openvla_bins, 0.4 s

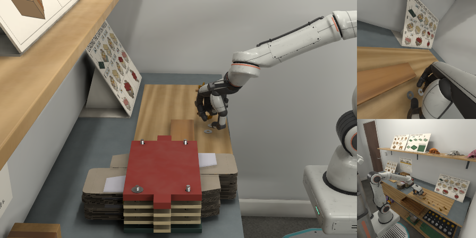R 107 19 1678, -3 89 45, -51 -40 76, 22, tips 24 36 155, 24 96 156, 9 62 105, -14 57 94, -30 56 84. Base. Camera 759, 1 -91 -42

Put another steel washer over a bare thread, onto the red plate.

124 150 138 130 127 129 40 128 128 128 128 128 128 128 128 128 128 128 128 128 128 128 128 128 128
